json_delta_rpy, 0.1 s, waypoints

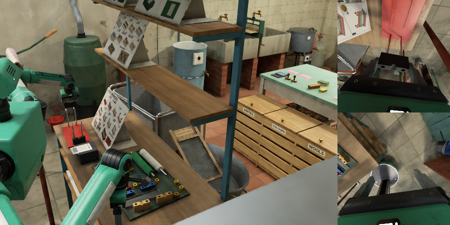R 505 -278 1186, 0 0 -100, 0 -100 0, 110. L 65 894 1074, -18 43 -88, -92 -38 1, 79. Base. Camera 621 -1097 1957, 5 90 -44, 100 -5 0

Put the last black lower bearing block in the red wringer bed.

{"right": {"position": {"x": -0.1, "y": -0.1, "z": 0.0}, "rotation": {"roll": 0.1, "pitch": -0.1, "yaw": 0.0}}, "left": {"position": {"x": -9.1, "y": 21.5, "z": -8.6}, "grip": 0.63}, "base": {"forward": -0.2, "left": 0.1, "turn_left": 0.0}}
